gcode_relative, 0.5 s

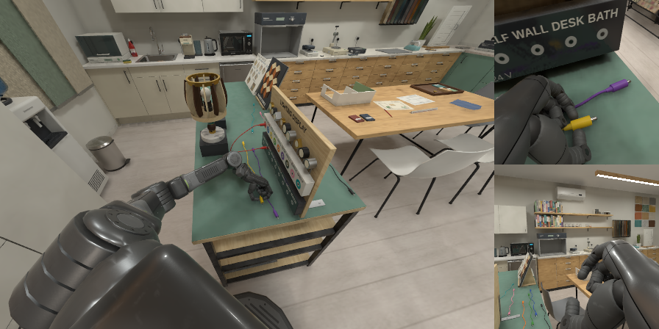R 384 -332 452, 38 79 -49, 78 1 62, 15, tips 17 25 107, 17 68 108, 6 43 75, -10 40 66, -22 39 60. L 431 231 -3, -34 -37 -86, -73 68 0, 6, tips 18 -31 106, 18 -60 108, 7 -43 74, -10 -40 66, -22 -39 60. Base. Head 35 44. Camera 60 46 608, 59 41 -69, 57 -82 0

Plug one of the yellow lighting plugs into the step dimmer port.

T1 G91 G1 X0.3 Y-0.3 Z-0.2 A0.0 B0.0 C0.0 S15.3
T2 G91 G1 X0.2 Y0.5 Z0.0 A0.3 B0.1 C0.0 S0.0
T2 M100 (thumb) 1.0 -14.9 -7.6
T2 M100 (index) 3.2 13.8 -8.1
T2 M100 (middle) 0.0 0.3 -1.6
T2 M100 (ring) 0.1 0.0 -1.7
T2 M100 (little) 0.7 -1.1 -2.0
